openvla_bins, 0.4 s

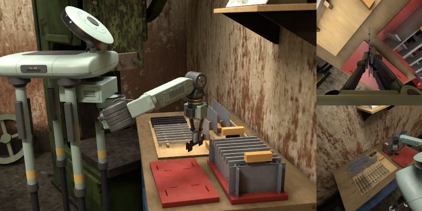R 158 135 1431, 3 97 26, 77 14 -63, 2. Base. Camera 630, -3 -97 -26

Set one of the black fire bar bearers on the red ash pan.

106 157 66 130 183 142 0 128 128 128
